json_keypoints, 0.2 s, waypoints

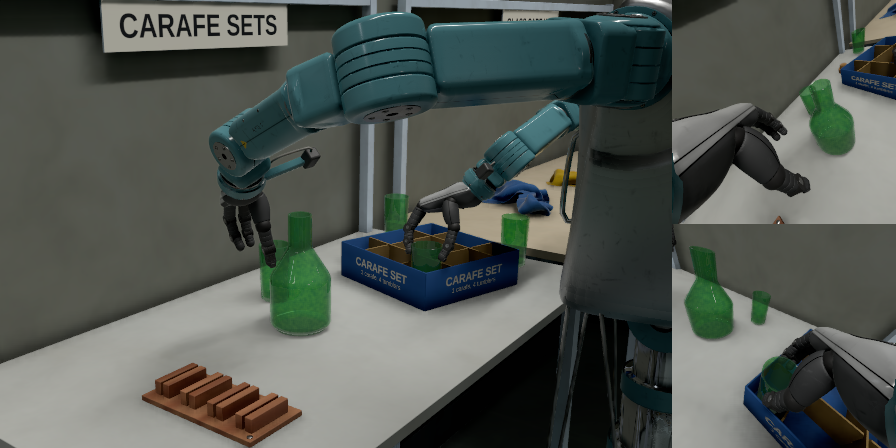R 431 -19 99, 0 41 -91, 100 0 0, 50, tips 15 14 124, 21 79 126, 4 79 125. L 512 341 173, -6 -25 -97, -92 40 -5, 73, tips 15 -3 125, 21 -91 126, 4 -91 125. Base. Camera -238 1151 506, 58 -77 -26, -80 -60 1
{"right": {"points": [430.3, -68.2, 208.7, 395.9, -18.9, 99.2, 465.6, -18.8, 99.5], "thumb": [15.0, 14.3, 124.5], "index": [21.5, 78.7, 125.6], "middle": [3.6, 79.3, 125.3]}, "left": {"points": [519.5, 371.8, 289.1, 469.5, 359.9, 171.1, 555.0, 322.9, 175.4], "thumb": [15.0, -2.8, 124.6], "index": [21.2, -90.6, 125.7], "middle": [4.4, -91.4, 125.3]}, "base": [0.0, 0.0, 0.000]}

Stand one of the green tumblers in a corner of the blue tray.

{"right": {"points": [430.3, -68.1, 208.5, 403.4, -18.8, 99.0, 458.1, -18.7, 99.2], "thumb": [15.0, 26.3, 122.5], "index": [20.5, 71.7, 124.6], "middle": [4.6, 75.3, 124.3]}, "left": {"points": [518.6, 372.0, 299.1, 468.9, 358.4, 181.1, 556.0, 324.3, 185.4], "thumb": [15.1, -2.5, 124.6], "index": [21.1, -90.8, 125.6], "middle": [4.5, -91.6, 125.3]}, "base": [-0.1, 0.2, 0.000]}
